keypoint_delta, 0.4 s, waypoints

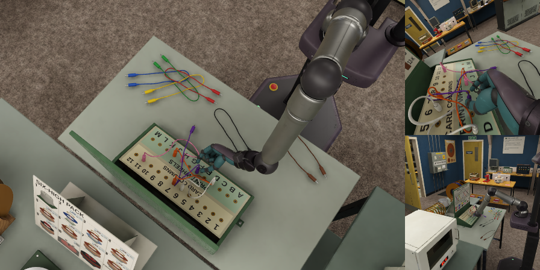R -12 1274 322, -75 54 -40, -39 13 91, 11, tips 15 28 124, 16 65 125, 6 43 74, -10 40 66, -22 39 60. Base. Camera 2192, -1 95 32, 100 1 0

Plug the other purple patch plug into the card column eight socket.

R511324543536551519527540525t500500500i500500500m500500500r500500500l500500500 B500500500
